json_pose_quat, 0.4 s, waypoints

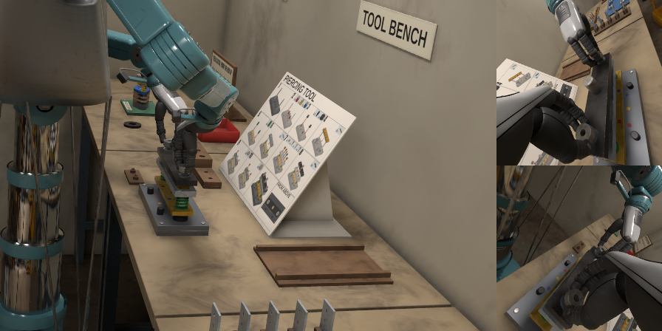R 294 -179 973, 0 -1 -100, 7 100 -1, 23, tips 15 28 124, 23 65 125, 6 65 125. L 327 9 976, 1 1 -100, -50 87 0, 22, tips 15 -28 124, 24 -66 125, 6 -65 125. Base. Camera -370 -1679 1520, 46 83 -31, 89 -44 12
{"right": {"position": [0.294, -0.179, 0.973], "rotation": [0.002, -0.037, -0.999, 0.006], "gripper": 0.023, "thumb": [0.015, 0.028, 0.124], "index": [0.023, 0.065, 0.125], "middle": [0.006, 0.065, 0.125]}, "left": {"position": [0.327, 0.009, 0.976], "rotation": [0.004, -0.257, 0.967, 0.002], "gripper": 0.022, "thumb": [0.015, -0.028, 0.124], "index": [0.024, -0.066, 0.125], "middle": [0.006, -0.065, 0.125]}, "base": [0.000, 0.000, 0.000]}

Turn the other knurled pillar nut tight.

{"right": {"position": [0.293, -0.178, 0.973], "rotation": [0.002, -0.396, -0.918, 0.001], "gripper": 0.007, "thumb": [0.016, 0.041, 0.121], "index": [0.022, 0.059, 0.123], "middle": [0.006, 0.058, 0.123]}, "left": {"position": [0.325, 0.009, 0.975], "rotation": [0.000, 0.125, 0.992, 0.001], "gripper": 0.007, "thumb": [0.016, -0.042, 0.120], "index": [0.023, -0.060, 0.124], "middle": [0.006, -0.058, 0.122]}}
